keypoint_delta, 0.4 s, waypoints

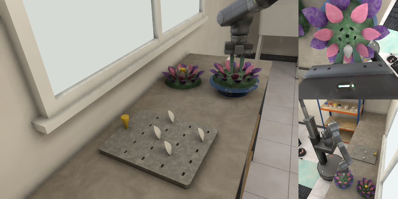R 351 424 944, -2 99 -11, 98 0 -21, 27. Base. Camera 547, -4 50 87, 100 8 0

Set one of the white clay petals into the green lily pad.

R500510500506500499494500501 B500500500
